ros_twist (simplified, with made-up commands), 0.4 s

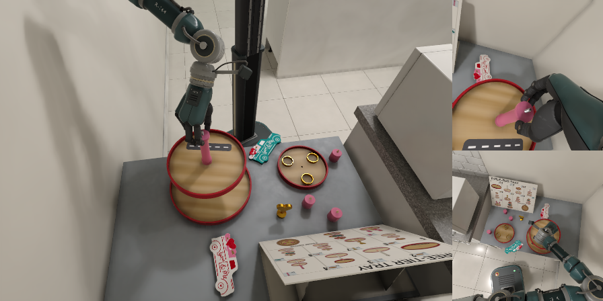R 391 -472 1068, 1 0 -100, 58 -82 0, 32, tips 16 21 124, 24 68 125, 7 68 125, -11 42 57, -22 41 52. Base. Camera 792 -610 1579, -51 27 -81, 50 87 -3

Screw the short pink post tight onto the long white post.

twist: {linear: {x: -0.002, y: -0.002, z: 0.000}, angular: {x: 0.02, y: 0.01, z: -1.93}}
gripper: {position: 0.017}
thumb: {thumb_x: 0.000, thumb_y: 0.000, thumb_z: 0.000}
index: {index_x: 0.000, index_y: 0.000, index_z: 0.000}
middle: {middle_x: 0.000, middle_y: 0.000, middle_z: 0.000}
ring: {ring_x: 0.000, ring_y: 0.000, ring_z: 0.000}
little: {little_x: 0.000, little_y: 0.000, little_z: 0.000}
cmd_vel: {linear: {x: 0.000, y: 0.000}, angular: {z: 0.000}}
